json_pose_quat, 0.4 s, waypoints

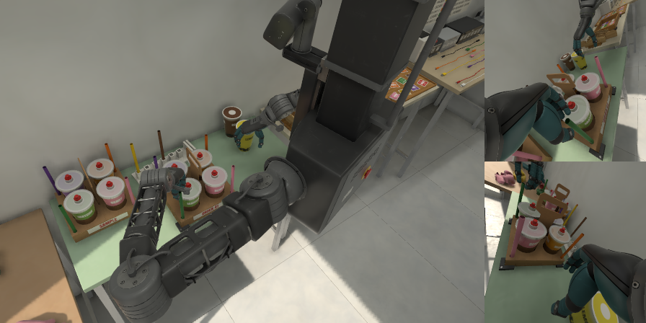R 379 -132 172, 0 0 -100, 79 61 0, 70, tips 15 4 124, 21 89 126, 4 89 125, -13 90 121. L 382 240 207, -1 -5 -100, -58 82 -4, 26, tips 14 -26 124, 24 -67 126, 7 -68 125, -10 -41 65. Base. Camera -206 662 1151, 41 -53 -74, -75 -66 6
{"right": {"position": [0.379, -0.132, 0.172], "rotation": [0.001, -0.439, -0.898, 0.000], "gripper": 0.070, "thumb": [0.015, 0.004, 0.124], "index": [0.021, 0.089, 0.126], "middle": [0.004, 0.089, 0.125], "ring": [-0.013, 0.090, 0.121]}, "left": {"position": [0.382, 0.240, 0.207], "rotation": [0.010, 0.303, -0.953, 0.022], "gripper": 0.026, "thumb": [0.014, -0.026, 0.124], "index": [0.024, -0.067, 0.126], "middle": [0.007, -0.068, 0.125], "ring": [-0.010, -0.041, 0.065]}, "base": [0.000, 0.000, 0.000]}

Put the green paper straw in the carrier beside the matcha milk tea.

{"right": {"index": [0.021, 0.090, 0.126]}, "left": {"position": [0.389, 0.283, 0.241], "rotation": [0.004, 0.334, -0.942, 0.016], "gripper": 0.070, "thumb": [0.015, -0.004, 0.124], "index": [0.024, -0.089, 0.126], "middle": [0.007, -0.090, 0.125], "ring": [-0.010, -0.041, 0.066]}}
